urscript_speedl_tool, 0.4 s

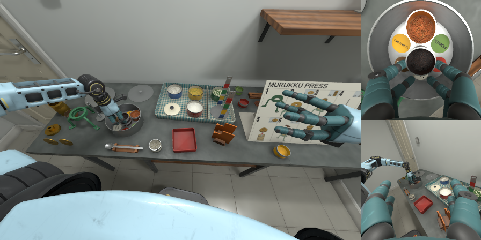R 258 228 189, -84 15 53, 55 26 80, 112, tips 19 -66 131, 19 66 131, -19 66 131, -19 -66 131. L -320 513 365, 4 100 3, 55 0 -84, 50, tips 18 33 131, 19 -33 131, -19 -20 130, -19 20 130. Base. Head 12 55. Camera 1375, 0 82 57, 100 0 0

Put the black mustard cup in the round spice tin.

speedl(in_tool([0.000, 0.000, 0.000, 0.00, 0.00, 0.00]), a=5) # right
rq_move(0) # right
set_thumb([0.000, 0.000, 0.000]) # right
set_index([0.000, 0.000, 0.000]) # right
set_middle([0.000, 0.000, 0.000]) # right
set_ring([0.000, 0.000, 0.000]) # right
speedl(in_tool([-0.001, -0.001, 0.029, 0.00, 0.00, 0.00]), a=5) # left
rq_move(146) # left
set_thumb([0.000, 0.025, 0.003]) # left
set_index([0.000, -0.040, 0.006]) # left
set_middle([0.000, -0.004, 0.000]) # left
set_ring([0.000, 0.004, 0.000]) # left
set_base([0.000, 0.000, 0.000])
set_head([0.00, 0.00])
